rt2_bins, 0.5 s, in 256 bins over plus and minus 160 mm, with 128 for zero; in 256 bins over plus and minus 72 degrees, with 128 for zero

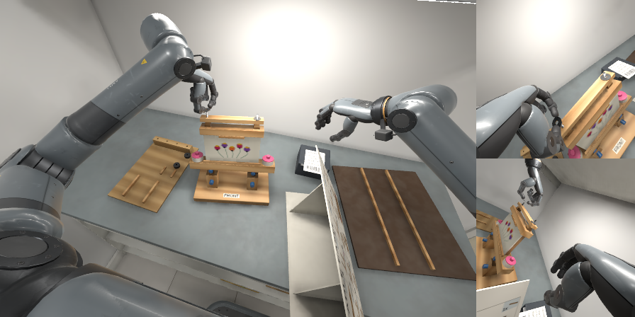R 624 -95 297, 15 21 -97, 58 77 26, 34, tips 17 22 123, 26 72 125, 6 73 125, -15 72 121. L 575 259 329, -18 -9 -98, -98 3 18, 7, tips 17 -29 108, 25 -60 109, 6 -45 65, -13 -42 58. Base. Head 17 49. Camera 125 23 685, 63 19 -75, 29 -96 0

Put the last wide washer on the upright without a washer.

0 128 128 128 128 128 128 164 128 128 128 128 128 128 128 128 128 128 128 128 128 128 126 128 128 128 255 128 128 128 128 128 128 128 128 128 128 128 128 128 128 128 128 128
